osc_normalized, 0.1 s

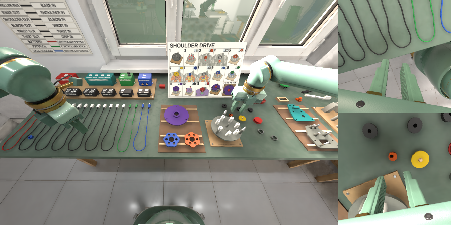R 570 -332 74, -2 0 -100, -18 -98 0, 31. L 416 304 158, 0 0 -100, -52 -85 0, 20. Base. Head 0 51. Camera 213 0 493, 63 0 -78, 0 -100 0

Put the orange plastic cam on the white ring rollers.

[0.021, -0.007, -0.047, 0.002, 0.002, 0.019, 0.45, 0.000, 0.000, 0.000, 0.000, 0.000, 0.000, 0.64, 0.000, 0.000, 0.000, 0.000, 0.000]
